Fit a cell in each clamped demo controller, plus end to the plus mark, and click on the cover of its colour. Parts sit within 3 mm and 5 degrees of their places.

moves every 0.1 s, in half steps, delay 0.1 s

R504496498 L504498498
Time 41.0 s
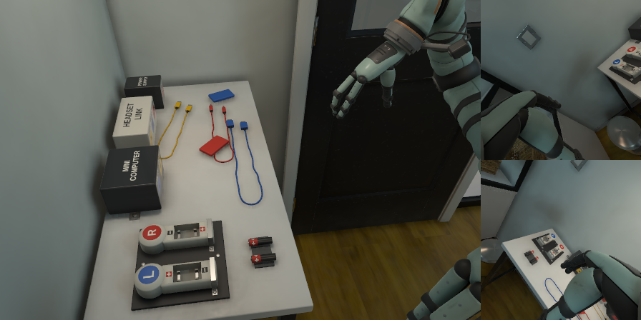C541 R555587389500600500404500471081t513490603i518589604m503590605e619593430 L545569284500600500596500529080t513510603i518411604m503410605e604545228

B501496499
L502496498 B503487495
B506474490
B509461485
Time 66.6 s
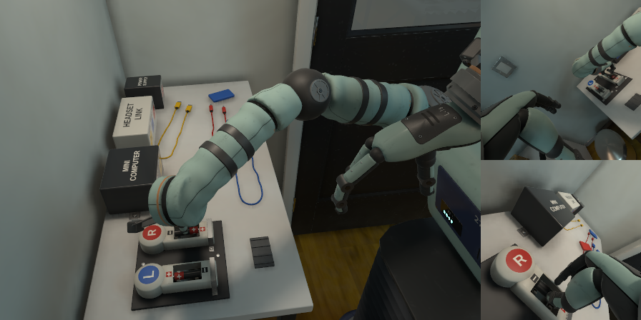C541 R470641366500600500489500599006t513526604i514553605m506536560e529580389 L538569318500600500599500514080t513510603i518411604m503410605e585549254

R502502502t500505500i500496500
R504504502t500504500i500496500
R504504502t500504500i500496500
R502506502t500504500i501496500
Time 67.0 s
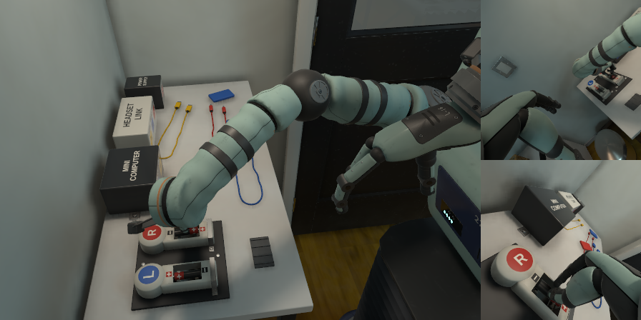C541 R470642366500600500489500599000t513532605i514548605m506537563e528580389 L538569318500600500599500514080t513510603i518411604m503410605e585549254

R502512502t500505500i501495500
R502516502t500503499i500497499
R502518504t500507497i501493497m500500498
R502520504i501493497m500500497
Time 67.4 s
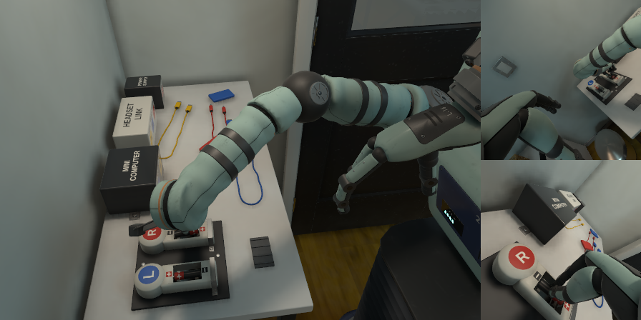C541 R470643365499600500489500599000t513534605i514545606m506537563e528581389 L539569318500600500599500514080t513510603i518411604m503410605e585549254

R502518504t500510497i501493497
Rm500500497
hold
Rt500507499i500498500m500500498
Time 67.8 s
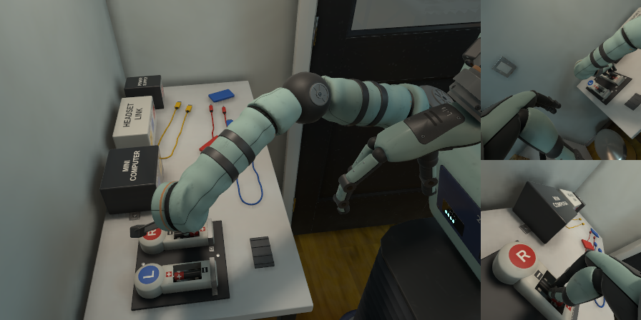C541 R470644366499600500489500599000t513532605i514541605m506537559e528582389 L539569318500600500599500514080t513510603i518411604m503410605e585549254

R500510504
R502494504t499498501i499507502m500500501
R502476510t499481501i498524503m500500503
R505456538500490500500t500470499i498534500m500500504
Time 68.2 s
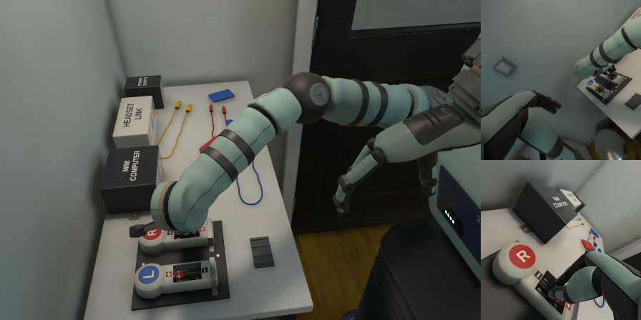C541 R470644366500600500489500599000t513532606i514543605m506537558e528581389 L539569318500600500599500514080t513510603i518411604m503410605e585549254

R512444570500480500500t500472498i499530498m500500504
R518452594500474500500m500500502
R515468606500470500500
R513484610500466498500
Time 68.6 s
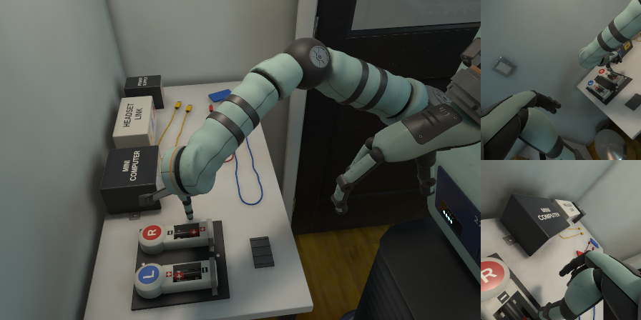C541 R471635379499600500476500597040t512504605i512576606m506537562e530570405 L539569318500600500599500514080t513510603i518411604m503410605e585549254

R513494610500466498500
R513498608502468500500
R515498610502468500500
R515498610500468498500
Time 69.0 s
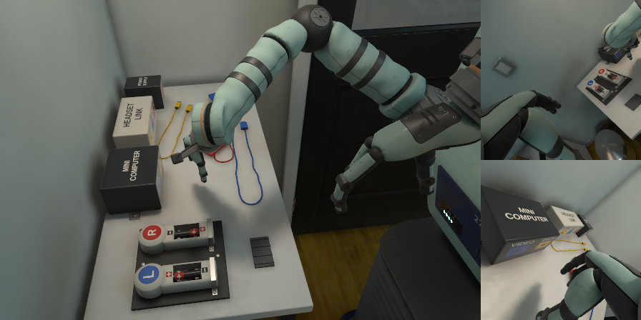C541 R474633403500600500452500588045t512500604i512578605m506537562e536566433 L538569318500600500599500514080t513510603i518411604m503410605e585549254

R515500610500468498500
R515510608500468500500
R513520604502470500500
R512526592502472500500
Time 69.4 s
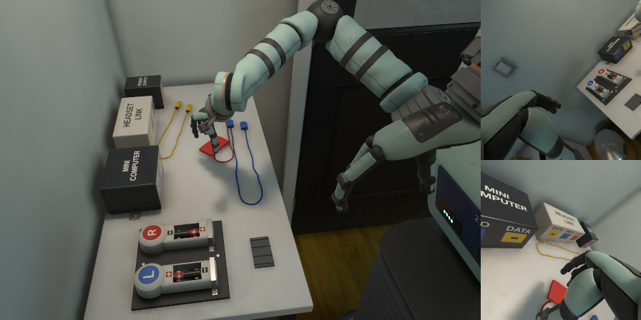C541 R476634427500600499432500573045t512500604i512578605m506537562e548573458 L539569318500600500599500514080t513510603i518411604m503410605e585549254

R510530576500476500500
R509528548500486500500
R505524522500494500500
R504512504
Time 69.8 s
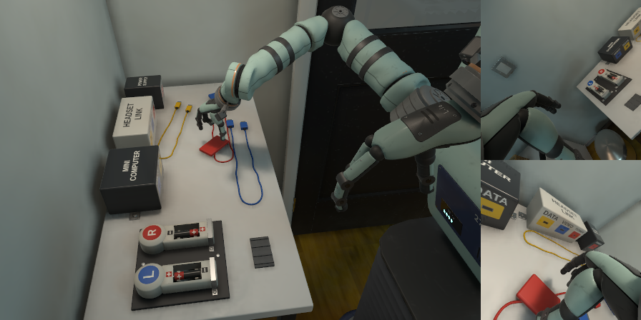C541 R478641444500600500420500561045t512500604i512578605m506537562e559581470 L538569318500600500599500514080t513510603i518411604m503410605e585549254

R502502498
hold
hold
hold
hold
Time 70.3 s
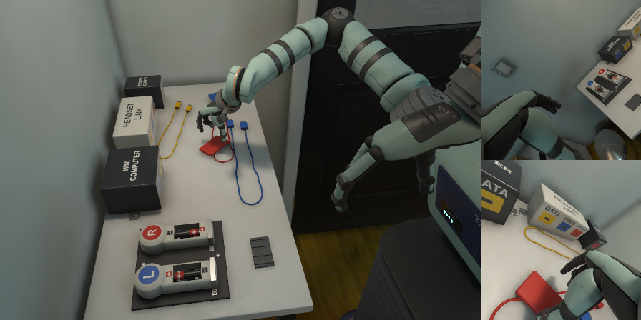C541 R478643445500600500420500560045t512500604i512578605m506537562e559581471 L538569318500600500599500514080t513510603i518411604m503410605e585549254

hold
R502494496
hold
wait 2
R504508498t500506500i500493500
